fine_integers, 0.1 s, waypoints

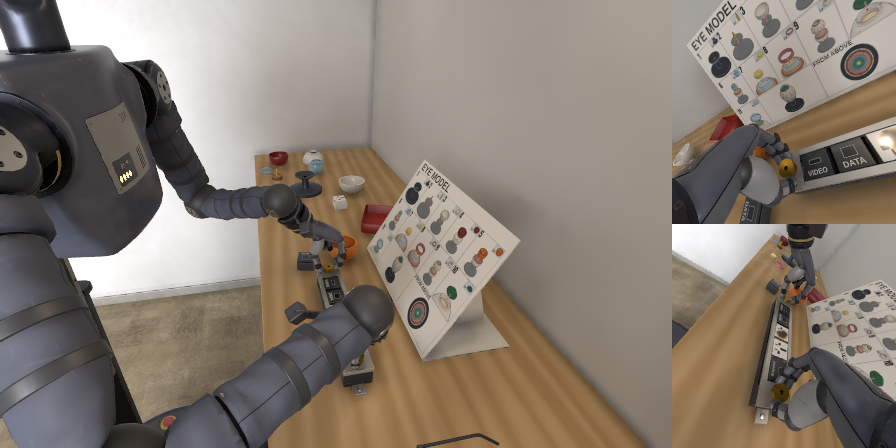R 480 -108 63, 0 -1 -100, 16 99 -1, 21, tips 17 29 124, 23 64 125, 6 64 124, -10 41 57, -21 41 52. L 441 174 62, 0 -1 -100, -92 -39 0, 20, tips 16 -29 124, 24 -64 125, 6 -64 125, -9 -40 57, -21 -40 53. Base. Camera 415 -594 610, 5 87 -49, 100 -6 -1
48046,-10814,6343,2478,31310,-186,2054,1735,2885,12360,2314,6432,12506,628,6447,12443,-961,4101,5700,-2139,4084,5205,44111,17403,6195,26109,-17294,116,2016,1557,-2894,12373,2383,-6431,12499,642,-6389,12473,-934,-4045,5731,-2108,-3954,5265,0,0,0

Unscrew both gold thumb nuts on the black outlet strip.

48209,-10909,6295,-4495,31106,-50,614,1532,4026,12010,2230,5778,12347,608,5813,12219,-969,4070,5743,-2119,4126,5167,44216,17436,6137,29359,-11262,-90,600,1673,-4317,11957,2280,-5959,12374,595,-5704,12180,-988,-4103,5667,-2106,-4056,5180,3,0,1
